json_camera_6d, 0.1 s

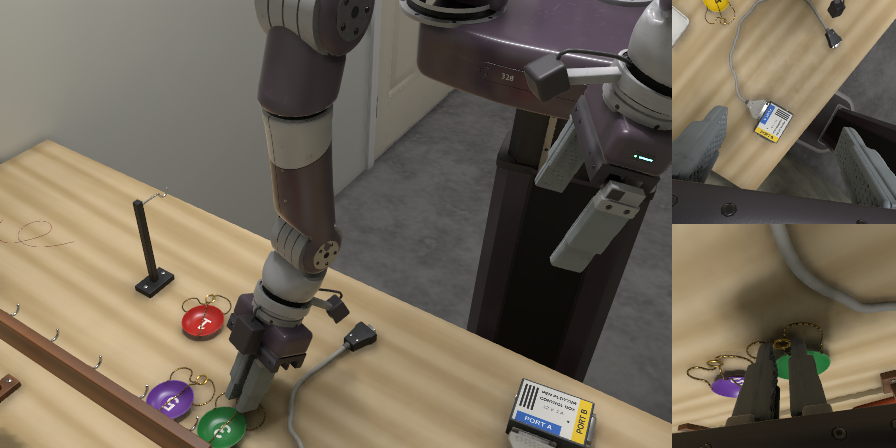R -115 213 855, -37 87 32, 64 49 -59, 14. L 204 -9 617, -26 68 68, 8 -69 72, 94. Base. Camera 729, 1 -78 -63
{"right": {"position": [-0.115, 0.213, 0.855], "rotation": [0.673, 0.010, 0.740, 0.643, 0.486, -0.592], "gripper": 0.014}, "left": {"position": [0.204, -0.009, 0.617], "rotation": [-0.961, -0.249, -0.124, 0.084, -0.687, 0.722], "gripper": 0.094}, "base": [0.000, 0.000, 0.000]}

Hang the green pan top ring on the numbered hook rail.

{"right": {"position": [-0.120, 0.199, 0.834], "rotation": [0.625, -0.014, 0.780, 0.698, 0.457, -0.551], "gripper": 0.010}, "left": {"position": [0.204, -0.009, 0.617], "rotation": [-0.961, -0.249, -0.124, 0.084, -0.686, 0.723], "gripper": 0.094}, "base": [0.000, 0.000, 0.000]}
